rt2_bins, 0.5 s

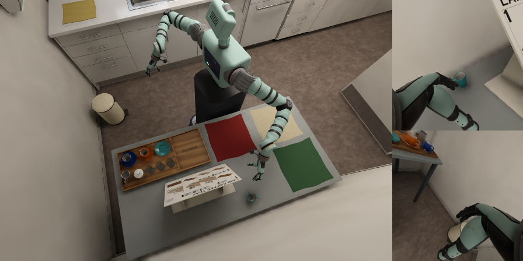R 402 -293 1005, -5 1 -100, 100 0 -5, 72, tips 13 -3 105, 18 81 105, 3 82 106. L 177 670 953, 43 -12 -90, -22 -97 2, 80, tips 13 7 104, 18 -84 106, 4 -86 105. Base. Camera 557 690 2066, -18 -35 -92, -88 48 -2

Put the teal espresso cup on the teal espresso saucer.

0 128 128 128 128 128 128 27 128 128 128 128 128 128 128 128 128 162 205 111 135 151 149 3 128 128 128 128 128 128 128 128 128 128 128 128
